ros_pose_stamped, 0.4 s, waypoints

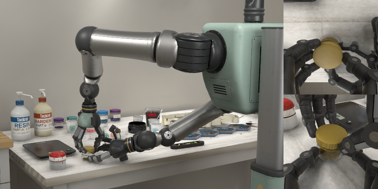R 593 312 24, 66 69 -31, 75 -63 20, 36, tips 0 -29 145, 23 94 136, 0 25 144, -23 93 136. L 604 323 52, 1 1 -100, -9 -100 -1, 44, tips 0 27 144, 23 -25 145, 0 -35 147, -23 -25 146. Camera -1008 1079 548, 84 -52 -16, -53 -85 1
right_pose: {position: {x: 0.5926, y: 0.3116, z: 0.0238}, orientation: {x: -0.706, y: -0.394, z: -0.562, w: 0.173}}
right_gripper: {position: 0.0357}
right_thumb: {thumb_x: 0.0000, thumb_y: -0.0287, thumb_z: 0.1445}
right_index: {index_x: 0.0230, index_y: 0.0938, index_z: 0.1361}
right_middle: {middle_x: 0.0000, middle_y: 0.0247, middle_z: 0.1442}
right_ring: {ring_x: -0.0230, ring_y: 0.0929, ring_z: 0.1365}
left_pose: {position: {x: 0.6043, y: 0.3226, z: 0.0522}, orientation: {x: -0.999, y: 0.043, z: -0.007, w: 0.006}}
left_gripper: {position: 0.0442}
left_thumb: {thumb_x: 0.0000, thumb_y: 0.0265, thumb_z: 0.1436}
left_index: {index_x: 0.0230, index_y: -0.0254, index_z: 0.1454}
left_middle: {middle_x: 0.0000, middle_y: -0.0353, middle_z: 0.1466}
left_ring: {ring_x: -0.0230, ring_y: -0.0247, ring_z: 0.1459}

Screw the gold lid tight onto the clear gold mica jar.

right_pose: {position: {x: 0.5959, y: 0.3145, z: 0.0235}, orientation: {x: -0.705, y: -0.396, z: -0.562, w: 0.173}}
right_gripper: {position: 0.0388}
right_thumb: {thumb_x: 0.0000, thumb_y: -0.0301, thumb_z: 0.1443}
right_index: {index_x: 0.0230, index_y: 0.0908, index_z: 0.1383}
right_middle: {middle_x: 0.0000, middle_y: 0.0268, middle_z: 0.1447}
right_ring: {ring_x: -0.0230, ring_y: 0.0906, ring_z: 0.1381}
left_pose: {position: {x: 0.6003, y: 0.3200, z: 0.0486}, orientation: {x: -1.000, y: 0.028, z: -0.001, w: 0.001}}
left_gripper: {position: 0.0294}
left_thumb: {thumb_x: 0.0000, thumb_y: 0.0042, thumb_z: 0.1353}
left_index: {index_x: 0.0230, index_y: -0.0133, index_z: 0.1426}
left_middle: {middle_x: 0.0000, middle_y: -0.0144, middle_z: 0.1426}
left_ring: {ring_x: -0.0230, ring_y: -0.0128, ring_z: 0.1427}
